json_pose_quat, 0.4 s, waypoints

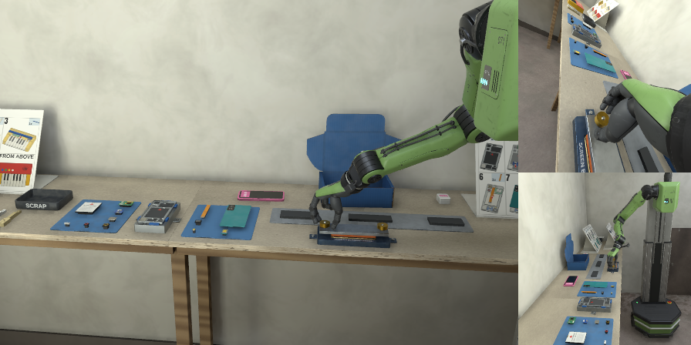R 344 -465 51, 5 -5 -100, 77 -63 7, 39, tips 15 20 124, 24 73 125, 6 74 125, -10 40 65. Base. Camera 483 880 675, 3 -94 -34, -100 -4 0
{"arm": {"position": [0.344, -0.465, 0.051], "rotation": [0.034, 0.903, 0.428, 0.010], "gripper": 0.039, "thumb": [0.015, 0.020, 0.124], "index": [0.024, 0.073, 0.125], "middle": [0.006, 0.074, 0.125], "ring": [-0.010, 0.040, 0.065]}, "base": [0.000, 0.000, 0.000]}

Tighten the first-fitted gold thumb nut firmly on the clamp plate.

{"arm": {"position": [0.344, -0.465, 0.050], "rotation": [0.033, 0.904, 0.427, 0.010], "gripper": 0.029, "thumb": [0.015, 0.024, 0.124], "index": [0.024, 0.069, 0.125], "middle": [0.006, 0.069, 0.125]}}
